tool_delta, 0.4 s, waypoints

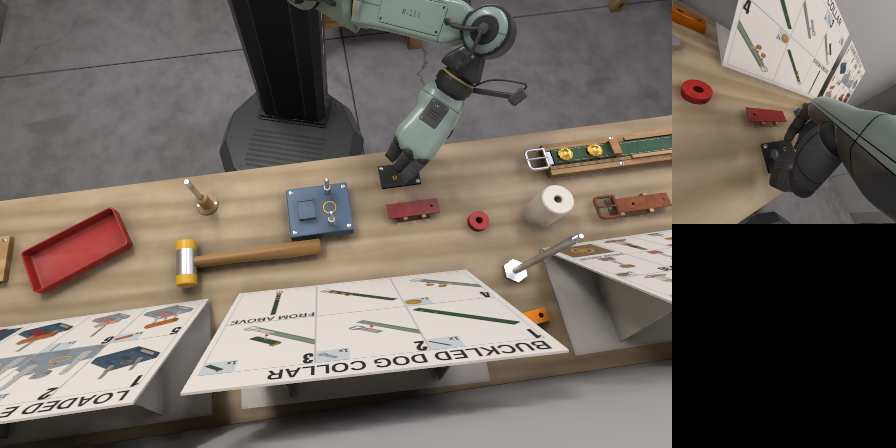R 138 677 362, -15 99 -2, -59 -10 -80, 14, tips 22 33 129, 23 80 130, 8 52 89, -13 48 80. Base. Camera 708, -1 94 34, 100 1 0

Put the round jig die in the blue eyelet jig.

R502499522500500500500t500500500i500500500m500500500r500501500
